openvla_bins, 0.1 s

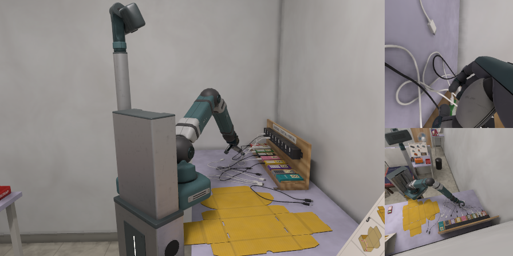R 316 164 1683, 69 64 32, -26 -19 95, 15, tips 17 26 106, 17 68 108, 6 43 74. Base. Camera 580, -3 -98 -20

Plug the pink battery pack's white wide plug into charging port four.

117 126 143 129 122 123 40 128 128 128 128 128 128 128 128 128 128 128 128
